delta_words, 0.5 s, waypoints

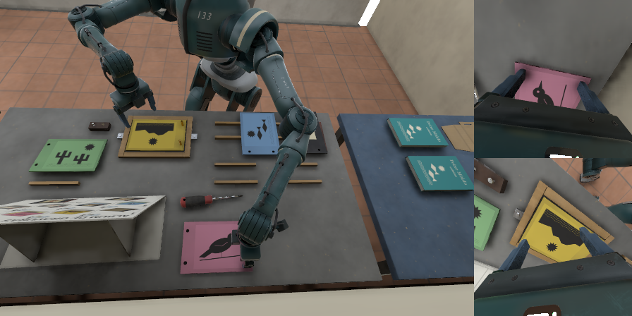R -297 630 543, -1 100 0, 65 0 76, 100. L 75 706 131, 0 100 0, 3 0 -100, 103. Base. Camera 1583, 6 85 52, 100 -7 0

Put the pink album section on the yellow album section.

R near 1 tipaway 0 L right 68 down 7 away 3 tipright 1 open 1 B500500500
